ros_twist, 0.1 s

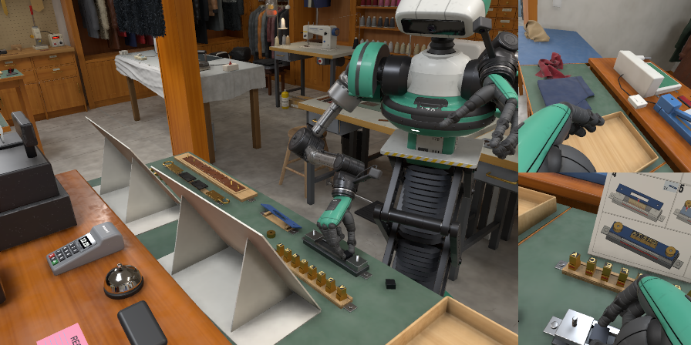R 509 -83 875, 17 40 -90, 93 -38 0, 6, tips 15 32 124, 15 62 126, 7 45 62, -10 43 55, -22 42 51. L 528 148 1226, 62 -47 -63, -58 -81 4, 96, tips 15 12 123, 21 -106 124, 4 -106 125, -13 -107 122, -28 -104 102. Camera 1339 213 1499, -76 -50 -42, -53 85 -5

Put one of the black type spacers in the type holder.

right_twist: {linear: {x: 0.005, y: 0.009, z: 0.002}, angular: {x: 0.00, y: 0.00, z: 0.00}}
right_gripper: {position: 0.000}
right_thumb: {thumb_x: 0.000, thumb_y: 0.000, thumb_z: 0.000}
right_index: {index_x: 0.000, index_y: 0.000, index_z: 0.000}
right_middle: {middle_x: 0.000, middle_y: 0.000, middle_z: 0.000}
right_ring: {ring_x: 0.000, ring_y: 0.000, ring_z: 0.000}
right_little: {little_x: 0.000, little_y: 0.000, little_z: 0.000}
left_twist: {linear: {x: 0.000, y: 0.000, z: 0.000}, angular: {x: 0.00, y: 0.00, z: 0.00}}
left_gripper: {position: 0.096}
left_thumb: {thumb_x: 0.000, thumb_y: 0.000, thumb_z: 0.000}
left_index: {index_x: 0.000, index_y: 0.000, index_z: 0.000}
left_middle: {middle_x: 0.000, middle_y: 0.000, middle_z: 0.000}
left_ring: {ring_x: 0.000, ring_y: 0.000, ring_z: 0.000}
left_little: {little_x: 0.000, little_y: 0.000, little_z: 0.000}
